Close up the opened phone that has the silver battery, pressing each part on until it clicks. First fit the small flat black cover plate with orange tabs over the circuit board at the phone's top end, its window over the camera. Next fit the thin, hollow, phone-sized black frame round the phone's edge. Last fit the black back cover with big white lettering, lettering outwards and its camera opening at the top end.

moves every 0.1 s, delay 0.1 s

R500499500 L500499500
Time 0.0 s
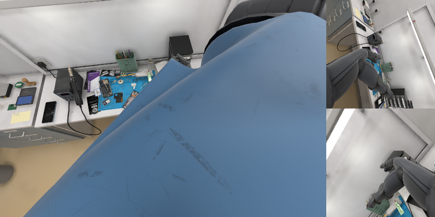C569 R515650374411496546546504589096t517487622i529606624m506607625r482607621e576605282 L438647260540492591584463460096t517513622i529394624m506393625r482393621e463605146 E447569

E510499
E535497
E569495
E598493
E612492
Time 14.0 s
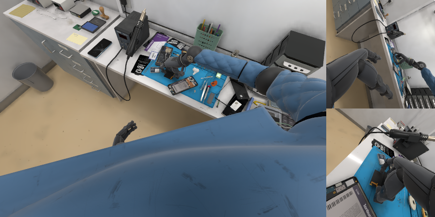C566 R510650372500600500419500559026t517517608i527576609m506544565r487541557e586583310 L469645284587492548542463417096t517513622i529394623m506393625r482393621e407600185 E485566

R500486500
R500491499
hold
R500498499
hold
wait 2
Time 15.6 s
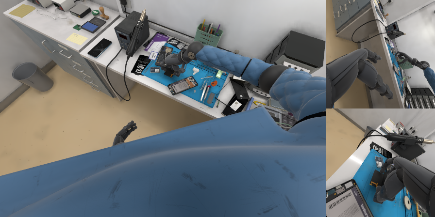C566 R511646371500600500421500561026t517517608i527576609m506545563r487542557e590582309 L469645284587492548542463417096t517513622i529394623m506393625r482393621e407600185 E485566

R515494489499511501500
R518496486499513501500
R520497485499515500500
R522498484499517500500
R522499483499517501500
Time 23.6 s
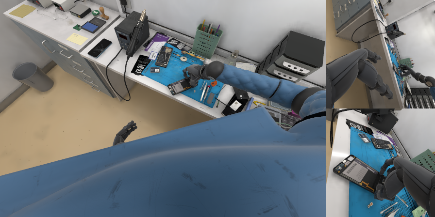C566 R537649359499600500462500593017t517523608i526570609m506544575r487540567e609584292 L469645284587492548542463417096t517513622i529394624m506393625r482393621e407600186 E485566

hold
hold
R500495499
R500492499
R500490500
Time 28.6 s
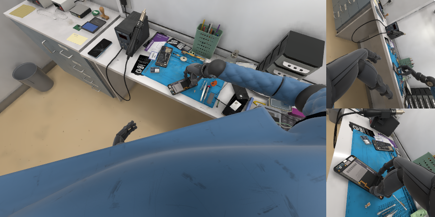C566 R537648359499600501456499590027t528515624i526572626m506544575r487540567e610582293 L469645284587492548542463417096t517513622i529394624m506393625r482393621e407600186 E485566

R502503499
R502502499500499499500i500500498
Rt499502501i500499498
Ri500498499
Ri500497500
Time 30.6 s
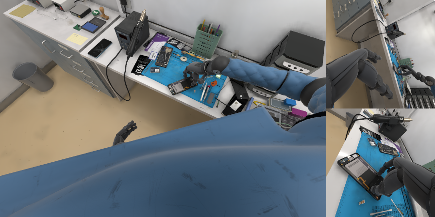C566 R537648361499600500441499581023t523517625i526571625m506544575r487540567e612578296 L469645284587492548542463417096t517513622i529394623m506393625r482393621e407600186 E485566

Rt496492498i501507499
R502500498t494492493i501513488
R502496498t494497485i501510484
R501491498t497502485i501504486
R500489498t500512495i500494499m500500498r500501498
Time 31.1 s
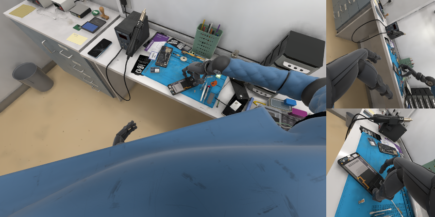C566 R538646360500600500441500581030t517514613i527577611m506544575r487540567e612577295 L469645284587492548542463417096t517513622i529394623m506393625r482393621e407600185 E485566

R499493498500497500500t500497499i500500498m500500499r500501500
R498497497500494500500t500499499i500500499
R498499495500490500500t500508496i499491494m500500499r500500499
R498500493500487500500t499498497i500502499m500500501r500499500
R497500492500485500500t499498498
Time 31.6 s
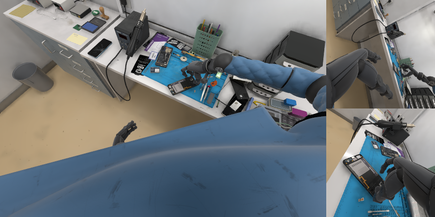C566 R537645358500600500430500572020t518521609i526571608m506544574r487541566e613575297 L469645284587492548542463417096t517513622i529394623m506393625r482393621e407600185 E485566

R496500491500483500500r500500501
R496500490500481500500t500498499
R497501490500481500500
R497501491500481500500
R496501491500481500500
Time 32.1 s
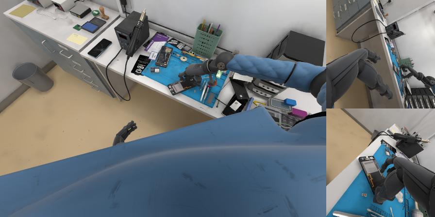C566 R535646353500600500410500544029t517515608i527578609m506544575r487540567e613571300 L469645284587492548542463417096t517513622i529394623m506393625r482393621e407600186 E485566

R496500491500482500500
R496500490500482500500
R497500492500484500500
R497500493500487500500
R498500494500490500500
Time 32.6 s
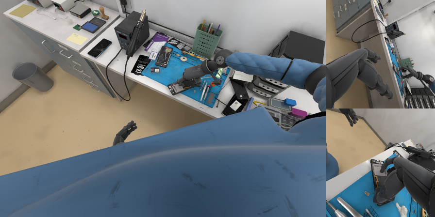C566 R533647349500600500401500514029t517515608i527578609m506544575r487540567e611571302 L469645284587492548542463417096t517513622i529394623m506393625r482393621e407600186 E485566

R498499495500493500500
hold
hold
hold
R500503499
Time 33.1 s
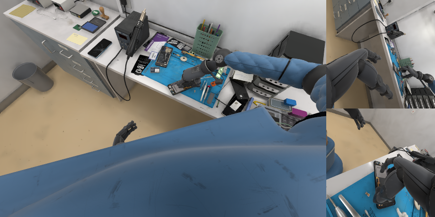C566 R533647348500600500400500508029t517515608i527578609m506544575r487540567e610572302 L469645284587492548542463417096t517513622i529394624m506393625r482393621e407600185 E485566

R500508499
R500509499
R500508499
R500506499
R500504499
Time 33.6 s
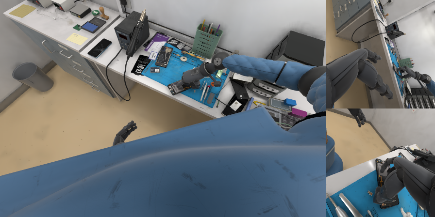C566 R533652348500600500400500508029t517515608i527578609m506544575r487540567e609574302 L469645284587492548542463417096t517513622i529394624m506393625r482393621e407600185 E485566

hold
R500501499
R502501499
R503500500
R504500500
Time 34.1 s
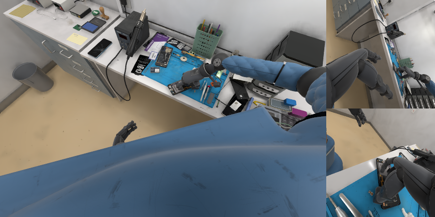C566 R533652349499600500400499508029t517515608i527578608m506544575r487540567e609574302 L469645284587492548542463417096t517513622i529394624m506393625r482393621e407600186 E485566

R505500500
Ri500500501
R504501499e501497502
hold
R504500499
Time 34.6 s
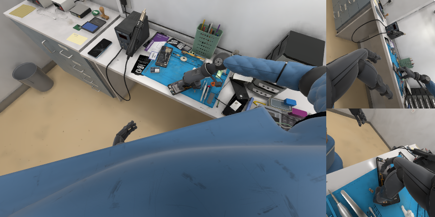C566 R535652349499600500400499509029t517515608i527578609m506544575r487540567e610573302 L469645284587492548542463417096t517513622i529394624m506393625r482393621e407600186 E485566

Ri500499501
hold
hold
hold
hold
hold
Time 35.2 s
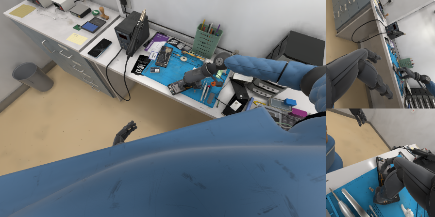C566 R535652349499600500400499509029t517515608i527578609m506544575r487540567e610573302 L469645284587492548542463417096t517513622i529394623m506393625r482393621e407600186 E485566

R502501498
Ri500499500
R503501498
hold
hold
hold
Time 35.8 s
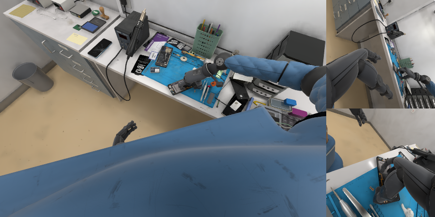C566 R536652349499600500400499508029t517515608i527578609m506544575r487540567e610573302 L469645284587492548542463417096t517513622i529394624m506393625r482393621e407600185 E485566

R500501500
R499501500
R498500501
R497498501
R497495500i500501501
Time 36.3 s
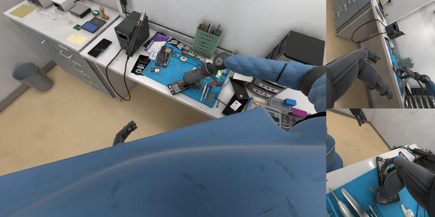C566 R535652349499600500400499508028t517515608i527576609m506544575r487540567e609573302 L469645284587492548542463417096t517513622i529394624m506393625r482393621e407600186 E485566

R498492499
R500492499500503500500i500501500
R500494499500506500500
R500495500500510500500
R502495501500514500500
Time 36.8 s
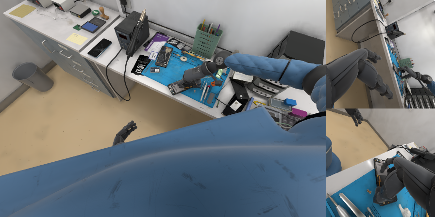C566 R534649349500600500401500517029t517515608i527578609m506544575r487540567e611572302 L469645284587492548542463417096t517513622i529394624m506393625r482393621e407600185 E485566

R503495502500517500500
R504497504500518500500
R505498505500519500500
R505498505501520500500
R505499504500520500500
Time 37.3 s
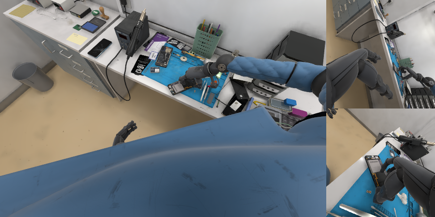C566 R537648352500600500415500553029t517515608i527578609m506544575r487540567e615571298 L469645284587492548542463417096t517513622i529394624m506393625r482393621e407600185 E485566

R505499505500519500500
R505499505500519500500
R505498504500519500500
R505499504500519500500
R504499505501519500500
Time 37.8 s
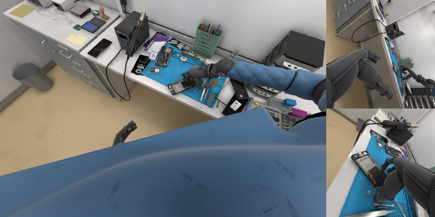C566 R540648355500600500436500577029t517515608i527578609m506544575r487540567e615575294 L469645284587492548542463417096t517513622i529394624m506393625r482393621e407600185 E485566

R504499504501517500500
R504499503500515500500
R503499502500511500500
R502498501500506500500
R501498500500503500500
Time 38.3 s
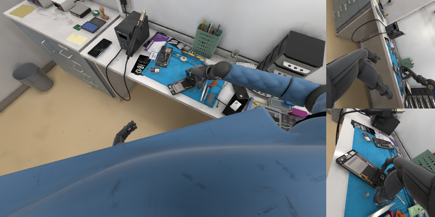C566 R541648357499600500457500590029t517515608i527578609m506544575r487540567e614579291 L469645284587492548542463417096t517513622i529394624m506393625r482393621e407600186 E485566

hold
hold
R495500501500503500500t500503500i500498500
R491501503500506500500t500505500i499496500
R489501503500507500500i499495500
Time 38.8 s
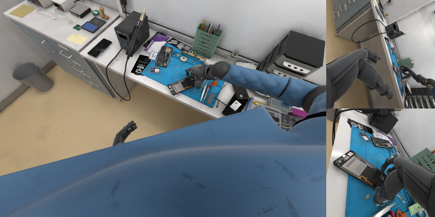C566 R539649358499600500463500593025t517518608i527575609m506544575r487540567e611582291 L468645284587492548542463417096t517513622i529394624m506393625r482393621e407600186 E485566

R491500503500506500500t500504500i499495500
R495502501i499496500
R498504500t501502500
R500506499t500502500
R500505499t501502499i500495498m500500499r500500499
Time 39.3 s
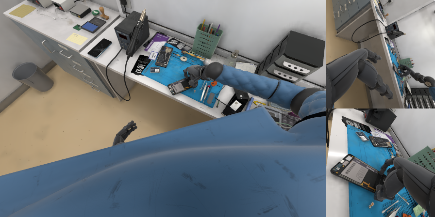C566 R537651359499600500467500594019t517522608i526570609m506544575r487540567e608585292 L469645284587492548542463417096t517513622i529394624m506393625r482393621e407600185 E485566

R500503499t500500499i500499500m500499500r500499500
R500501499t500502499i500497499m500500499r500500499
R500501499500501499500t499500500i500502501m500500501r500500501
hold
R500501498500500500500i500503501
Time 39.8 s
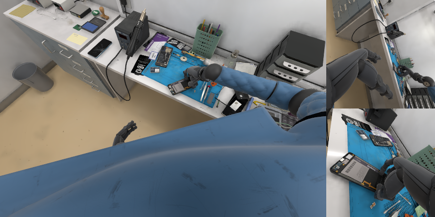C566 R537652359500600500467500595015t517524607i526568608m506544575r487540567e607586291 L469645284587492548542463417096t517513622i529394623m506393625r482393621e407600186 E485566

Rt500499501
Ri500503501
R500502499t500498501
R500503499
R501504498
R501505498i500503502
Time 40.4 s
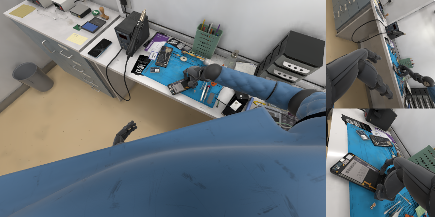C566 R537652359499600500467499594017t517523607i526569608m506544575r487540567e607586292 L469645284587492548542463417096t517513622i529394624m506393625r482393621e407600186 E485566

R501506498
hold
Rt500498502
Rt501498502
hold
hold
R502506497i500503503
R502507497
R502508497t500498503
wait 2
R502505497
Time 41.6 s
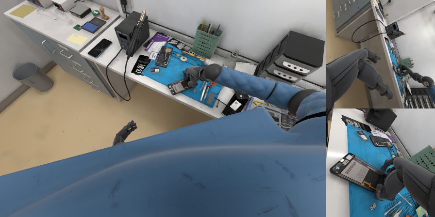C566 R537652360499600501467499594017t517523607i526569609m506544575r487540567e607586292 L469645285587492548542463417096t517513622i529394624m506393625r482393621e407600186 E485566

R502503497
R501501497
R501499497
R501497498i500503501
R502494498t500498501
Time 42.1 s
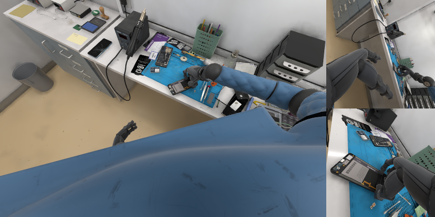C566 R537652359499600500467500594019t517522609i526572611m506544575r487540567e608586291 L469645284587492548542463417096t517513622i529394624m506393625r482393621e407600186 E485566

R505490498t500499500i500501500
R508488498t500501498i500498498
R509491497i500497498
R508494497
R505496498
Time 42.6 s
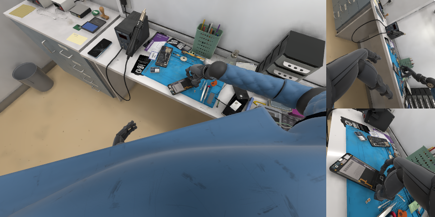C566 R541648358500600500467500594018t517522608i526570609m506544575r487540567e612582290 L469645284587492548542463417096t517513622i529394623m506393625r482393621e407600185 E485566

hold
hold
R493499498t500497500i500504500e496501504
R487499496t500491502i501509502
R490499497500501500500t500489504i501511504
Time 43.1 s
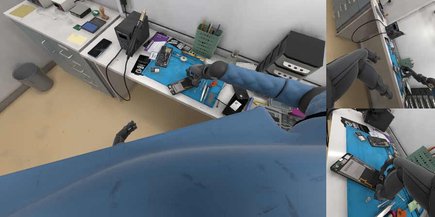C566 R538647357499600500467500594022t517520608i526573609m506544575r487540567e611583291 L468645284587492548542463417096t517513622i529394623m506393625r482393621e407600186 E485566

R495500498
R493502498t500496502
R488505496
R490506497
R496506498
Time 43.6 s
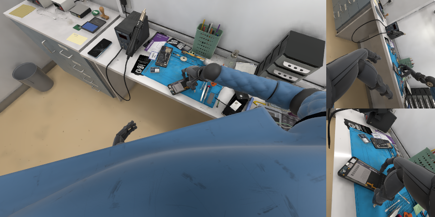C566 R534650356499600500468500595035t517511612i527581613m506544575r487540567e607586292 L468645284587492548542463417096t517513622i529394624m506393625r482393621e407600185 E485566

R499505499500501500500
R500505499
R500505499
R500507499500500499500
R501507498
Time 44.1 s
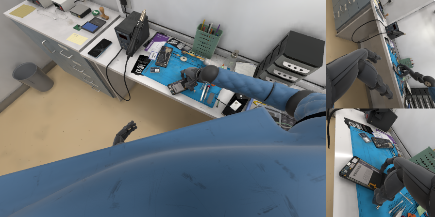C566 R533651357499600500469500595034t517511611i527580612m506544575r487540567e606587292 L469645284587492548542463417096t517513622i529394624m506393625r482393621e407600186 E485566

R501507498i500501501
Rt500500501
Ri500501502
hold
Rt500500502i500502502
Rt500504497i500498497
Rt500506497i500496497
R501506497t500506497i500496497
Rt501500500i499495499
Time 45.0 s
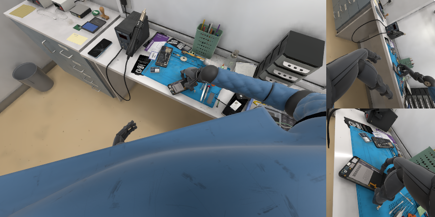C566 R533652357499600500469500595030t517514608i527577609m506544575r487540567e606587292 L469645285587492548542463417096t517513622i529394623m506393625r482393621e407600186 E485566

Rt500499501i500498500
Rt501502500i500497499m500500499r500500499
Rt501505500i500496499m500500497r500500497
hold
R501502499m500500497r500500497
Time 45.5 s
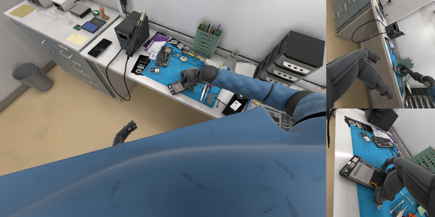C566 R533652357500600500469500595029t517515608i527576609m506544573r487540565e606587292 L469645284587492548542463417096t517513622i529394624m506393625r482393621e407600186 E485566

R501501499m500500497r500500497
R501499499m500500497r500500497
R501497499
R501496499i500495499m500500497r500500497
R500495499
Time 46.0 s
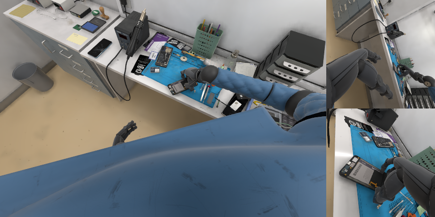C566 R534651356500600500469500595029t517515609i527576609m506544569r487540561e606587291 L469645284587492548542463417096t517513622i529394623m506393625r482393621e407600185 E485566

R500495499
Rt500505498i500496499m500500497r500501497
Ri500496499
Rt499502499i500500501m500500508r500500508
Ri500499501m500500509r500499508
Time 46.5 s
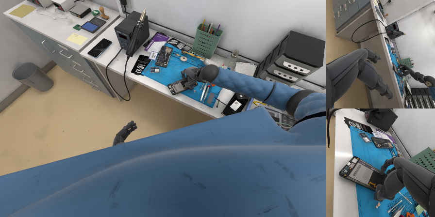C566 R534650356500600500469500595018t518522607i526569608m506544567r487541559e606587291 L469645284587492548542463417096t517513622i529394624m506393625r482393621e407600185 E485566

Ri500502502m500499507r500499508
R499498499t500495500i500505500m500500503
R497495498500501500500t500490504i501511504m500500501
R496493498500502500500
R497495499t500494504
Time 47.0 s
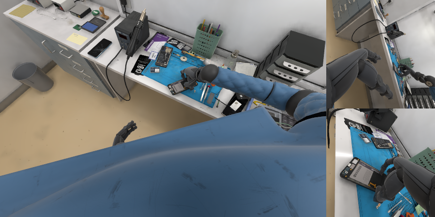C566 R533649356500600500470500595031t517514610i527579612m506543575r487540567e606587292 L469645284587492548542463417096t517513622i529394623m506393625r482393621e407600185 E485566

hold
hold
R500500499
R500502499
R500505499
R500505499
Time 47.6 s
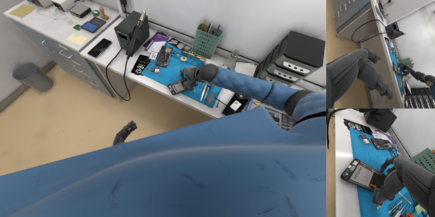C566 R532650356500600500470500596034t517512612i527581613m506543575r487540567e605588291 L469645284587492548542463417096t517513622i529394624m506393625r482393621e407600185 E485566

R500505499
R500504499
R500505498
Ri500501501
hold
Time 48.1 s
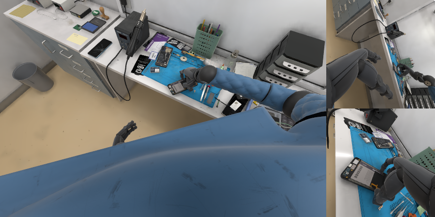C566 R532651357500600500470500596034t517511611i527580613m506543575r487540567e605588292 L469645285587492548542463417096t517513622i529394623m506393625r482393621e407600186 E485566

hold
R501505498t501505497i500497497
Rt501506496i500496496
Ri500495497
Rt500499500i500496499
Ri500495500
Rt500501500i500499500
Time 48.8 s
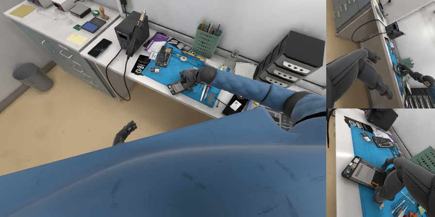C566 R532652356500600500470500595028t517515608i527575609m506543575r487540567e605588291 L469645284587492548542463417096t517513622i529394624m506393625r482393621e407600186 E485566

Rt500505499i500499499m500500499r500500499
Rt500507499i500498499m500500497r500500497
hold
Rt501506499i500497500m500500497r500500497
Rt501506499i500498500m500500497r500500497
